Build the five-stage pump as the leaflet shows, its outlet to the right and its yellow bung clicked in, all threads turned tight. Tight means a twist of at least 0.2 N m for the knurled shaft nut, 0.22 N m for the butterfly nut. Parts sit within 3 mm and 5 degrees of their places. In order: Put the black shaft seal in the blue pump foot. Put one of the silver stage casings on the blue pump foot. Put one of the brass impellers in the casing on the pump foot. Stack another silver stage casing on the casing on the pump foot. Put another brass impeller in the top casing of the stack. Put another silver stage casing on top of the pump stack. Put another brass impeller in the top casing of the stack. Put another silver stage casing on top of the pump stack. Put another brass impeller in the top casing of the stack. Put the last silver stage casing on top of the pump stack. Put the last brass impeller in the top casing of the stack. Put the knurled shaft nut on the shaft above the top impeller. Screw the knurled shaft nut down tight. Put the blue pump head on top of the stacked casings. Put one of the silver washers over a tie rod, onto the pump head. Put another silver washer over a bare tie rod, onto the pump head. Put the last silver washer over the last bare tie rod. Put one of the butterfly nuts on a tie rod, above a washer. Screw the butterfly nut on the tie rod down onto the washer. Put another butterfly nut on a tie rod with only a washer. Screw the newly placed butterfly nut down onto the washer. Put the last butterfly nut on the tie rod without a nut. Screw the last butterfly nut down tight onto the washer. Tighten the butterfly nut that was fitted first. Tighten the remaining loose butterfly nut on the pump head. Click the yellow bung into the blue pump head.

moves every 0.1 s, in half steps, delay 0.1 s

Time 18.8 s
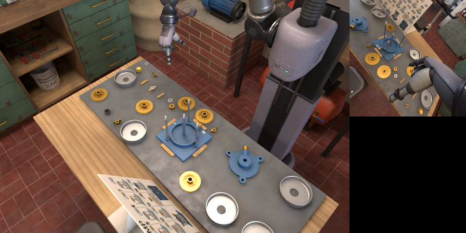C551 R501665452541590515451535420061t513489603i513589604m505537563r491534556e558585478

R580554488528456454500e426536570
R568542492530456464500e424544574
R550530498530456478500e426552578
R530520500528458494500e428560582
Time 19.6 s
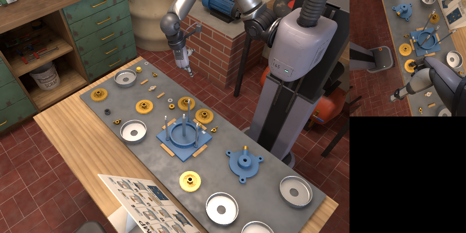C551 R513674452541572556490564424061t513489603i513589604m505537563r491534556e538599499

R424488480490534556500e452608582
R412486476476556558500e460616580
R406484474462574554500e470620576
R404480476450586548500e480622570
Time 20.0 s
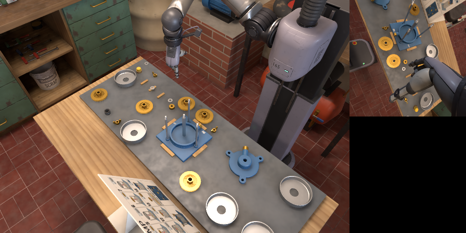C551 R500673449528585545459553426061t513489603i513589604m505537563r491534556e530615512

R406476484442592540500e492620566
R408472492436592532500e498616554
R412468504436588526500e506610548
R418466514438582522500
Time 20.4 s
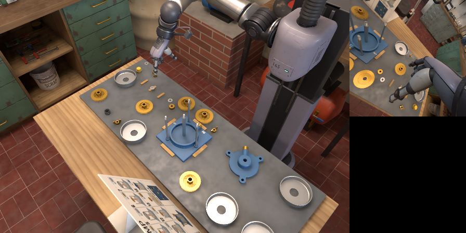C551 R485670445520598504419520445061t513489603i513589604m505537563r491534556e528633522

R426466524442574518500
R438468528448564514500
R448472530454554512500
R460476526464542508500
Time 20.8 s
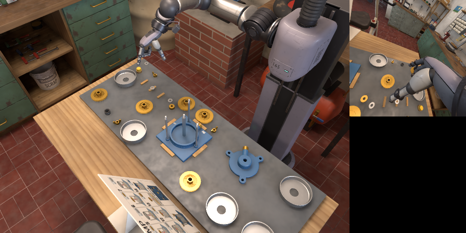C551 R473664448506595468402499479061t513489603i513589604m505537563r491534556e529648527

R472484522474530506500
R484488512484518504500e508516508
R492494506492510502500e506504506
Re502496502
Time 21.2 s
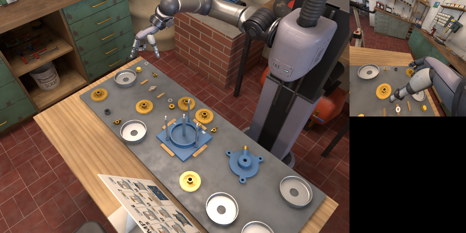C551 R467662451496589455400494496061t513489603i513589604m505537563r491534556e531656529

hold
R502498498
hold
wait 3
R504498496
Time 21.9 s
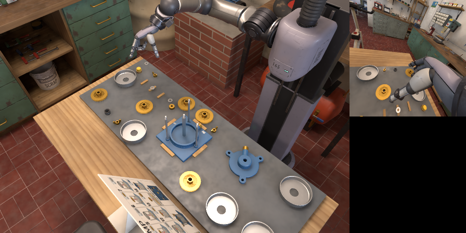C551 R467662451496589454400494497061t513489603i513589604m505537563r491534556e531655530

hold
hold
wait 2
R488516492500504500500t500506501i500494501
R470536486500508500500t500512501i500489501
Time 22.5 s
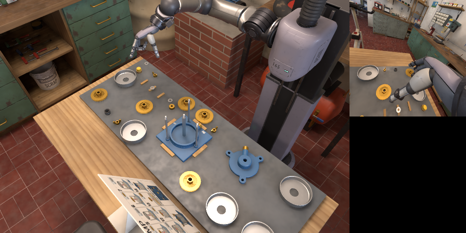C551 R467661451496589454400494497061t513489603i513589604m505537563r491534556e531655530

R450564476500514500500t500513501i500486501
R432582470500518500500t500512500i500487500
R424596464500520500500t500512500i500488500
R418602462500522502500t500506500i500495500r500500499e460432442
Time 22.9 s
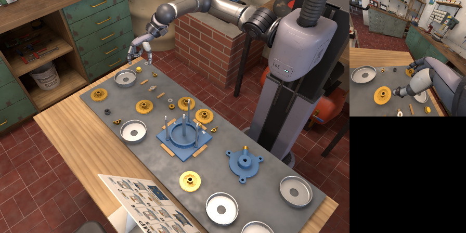C551 R461669448494589454400494503040t513503605i513574605m505537563r491534556e529651528

R418604462500522502500t501521498i501481498m500500498r500500498
R418606462500522502500t500503500i500498500m501500500r500500499
R418606460500522502500t500504499i500494499
R418604460500522502500t499494501i499507501m500500501r500500501
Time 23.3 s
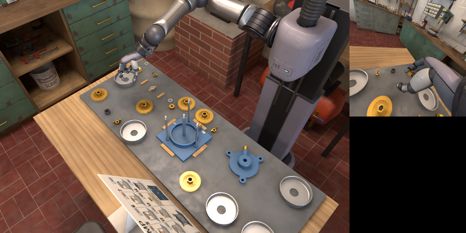C551 R446688442487589456402494517019t513517604i513561605m505537562r491534555e521638513

R418602460500522502500
R420598462500522502500t500497500
R432586466500518500500
R446568472500514502500
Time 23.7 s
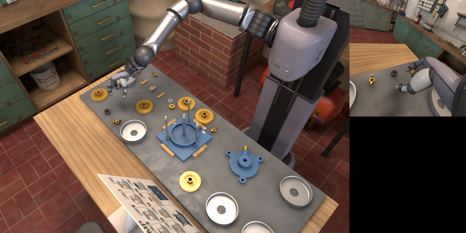C551 R434702437483589458404494527025t513513605i513565606m505537562r491534555e515638499

R468542480
R484520490498506502500
R496506496
hold
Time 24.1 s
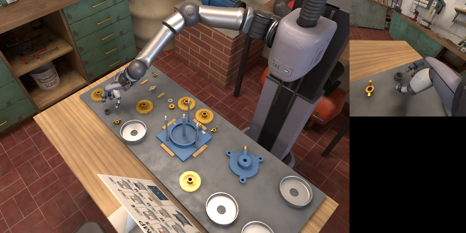C551 R427711433480589459406494533026t513513604i513566606m505537562r491534555e512643486

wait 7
R502496500
R502496502
hold
hold
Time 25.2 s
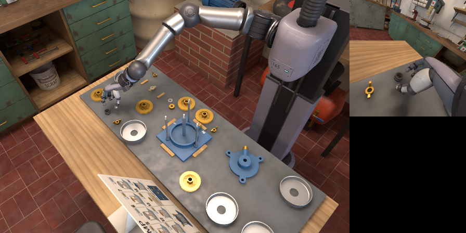C551 R426711434480589459406494533026t513513604i513566606m505537562r491534555e512643486

hold
R492508494
R482516490
R478526488502500500500
R478528490
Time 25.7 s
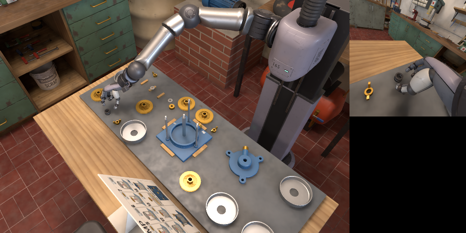C551 R425712433480589459406494533026t513513604i513566606m505537562r491534555e512644485

R486530494
R492526496
R498518498
hold
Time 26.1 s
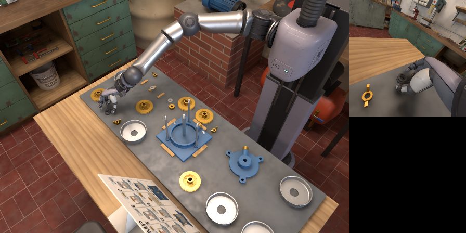C551 R422717432480589460406494533026t513513604i513566606m505537562r491534555e511649479

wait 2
R502500500
hold
Rt500505501i500494500
hold
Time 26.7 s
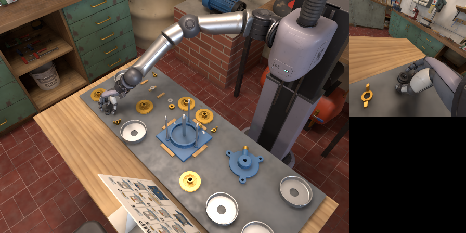C551 R422718432480589459406494533026t513513604i513566606m505537562r491534555e511650478

Ri500494499
Rt499506500i500493500
Rt499506499
Rt499507499i500495500
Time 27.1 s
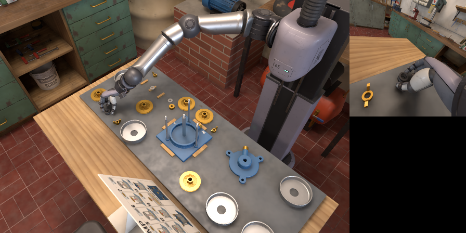C551 R422718432480589459406494533016t514518605i513557606m505537562r491534555e511650478

Rt499506500i500493500
hold
Rt499501499i500498499
Rt499505498i501494498m500500499r500500499
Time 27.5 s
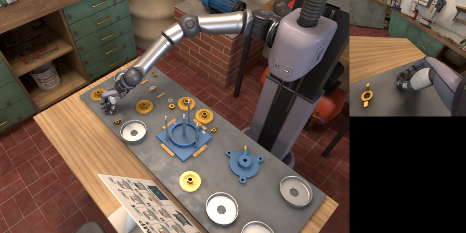C551 R422718432480589459406494533011t514521605i513553606m505537562r491534555e511650478

Rt500510497i502490496m500500497r500500497
Rt500511497
Rt500507498i501495498m500500497
Rt499505499i500497499m500500497r500500498
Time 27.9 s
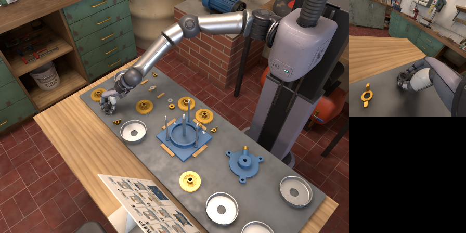C551 R422718432480589459406494533010t514522604i513552605m505537560r491534553e511650478

Rr500500498
Rm500500497r500501498
Rt500504499
hold
hold
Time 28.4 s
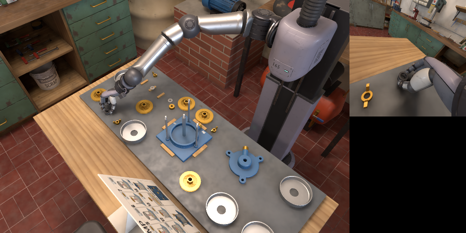C551 R422718432480589460406494533010t513522604i513553605m505537556r491534550e511650478

R504484500500498500500m500500501
R510468496500494500500
R528452488500482500500
R552442478500470500500e506454560
R574438468500460500500e508454572
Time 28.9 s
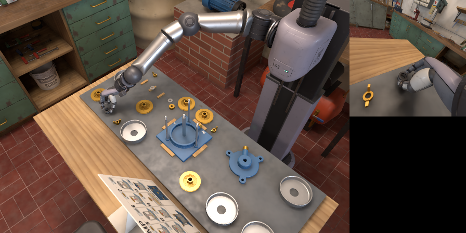C551 R423715431481589459405494530010t513522604i513553605m505537557r491535550e511647480

R590438462498456500500
R600438456498452500500
R606440454498450500500
R608440452500450500500i501495499
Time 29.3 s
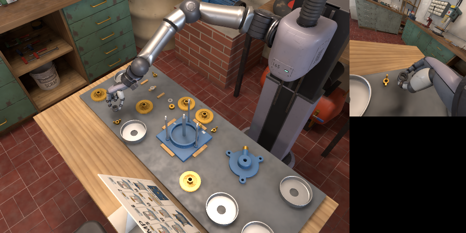C551 R435706426490589456401494509010t513522604i513553605m505537557r491535550e513640492

R608442452500450500500t501506499i501494499m500500499
R610442450500450498500r500501499
R610442450500450498500t501507499i501493498m500500498
R610442450500450498500r500501498e514488532
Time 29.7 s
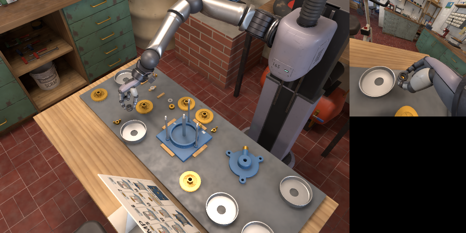C551 R452697418502589455402493482010t513522604i513553605m505537556r491535550e516635500

R610444450500450500500e510494524
R608444452500450500500e508498520
R608446452500450500500
R606448452500450498500
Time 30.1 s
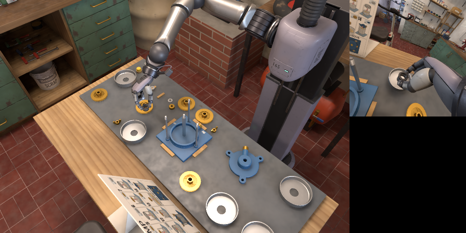C551 R469688411514589457410494457010t514522604i513552605m505537555r491536548e518633504

R604452452500450498500
R600458454500452498500
R596464456500452500500
R590472458500452500500
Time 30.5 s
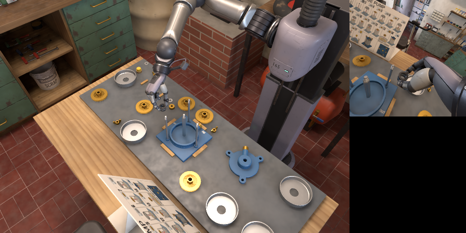C551 R485681403526589463425494434010t514522604i513552605m505537555r491536548e518632504

R584484460500452500500t501506499i501495499
R568502468498454498500t500504499i500496499m500500501r500500501
R550518476498460498500r500499502
R530518486m500500502
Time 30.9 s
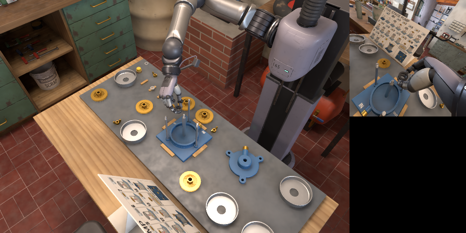C551 R499678397534589471444494417010t514522604i513553605m505537555r491536548e517632501

R516512492500486500500t501504499
R508504496500494500500
R504500498
hold
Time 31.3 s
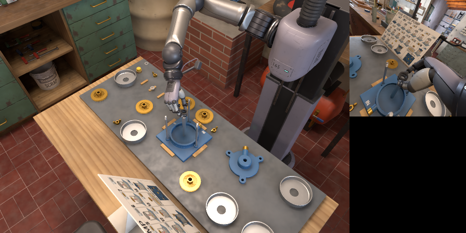C551 R503681396538589475454494411010t514522604i513553605m505537556r491535550e516634499

hold
hold
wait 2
R500510504498500498500
R500522508496500494500
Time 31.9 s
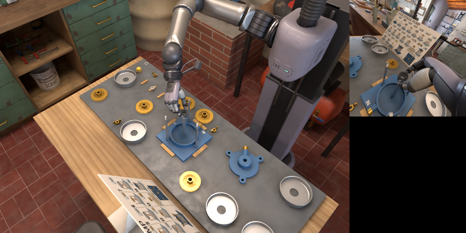C551 R503681396538589475454494411010t514522604i513553605m505537556r491535550e516634499

R498528508
R500530506496500496500
R502526502
R502522500
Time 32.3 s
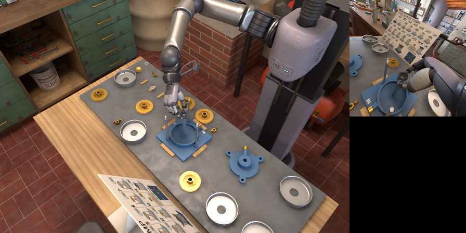C551 R502685397541587473454494411010t514522604i513553605m505537556r491535550e516636500

R502514500
R502506500
hold
hold
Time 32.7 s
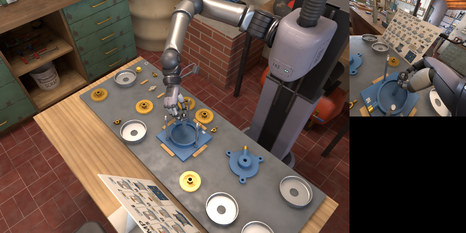C551 R502687397541587472454493411010t514522604i513553605m505537556r491535550e515637500

hold
hold
hold
R502524500
R502552500e494524494
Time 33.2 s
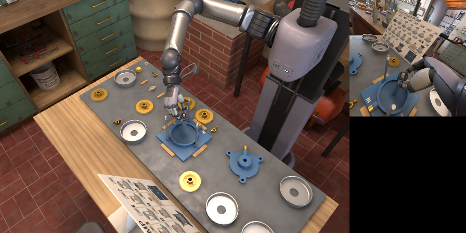C551 R502687397541587472454493411010t514522604i513553605m505537556r491535550e515637500

R502584500e492532492
R502602498e490540486
R502610500e490546484
R502606500
